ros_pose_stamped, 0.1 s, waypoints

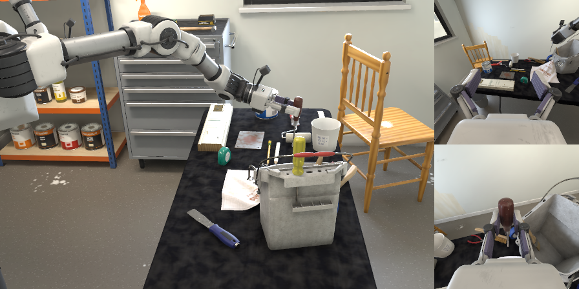R 803 -403 338, 53 -81 -25, -84 -54 -5, 25. L 532 269 456, 84 -54 -7, -54 -83 -16, 96. Camera -147 -1257 890, 53 71 -47, 78 -62 -4
right_pose: {position: {x: 0.8035, y: -0.4025, z: 0.3380}, orientation: {x: 0.688, y: -0.392, z: 0.545, w: 0.276}}
right_gripper: {position: 0.0249}
left_pose: {position: {x: 0.5318, y: 0.2688, z: 0.4559}, orientation: {x: 0.684, y: -0.259, z: 0.667, w: 0.139}}
left_gripper: {position: 0.0960}

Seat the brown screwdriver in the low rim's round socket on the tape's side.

right_pose: {position: {x: 0.8166, y: -0.4142, z: 0.3431}, orientation: {x: 0.726, y: -0.292, z: 0.547, w: 0.297}}
right_gripper: {position: 0.0000}
left_pose: {position: {x: 0.5314, y: 0.2685, z: 0.4560}, orientation: {x: 0.684, y: -0.259, z: 0.667, w: 0.138}}
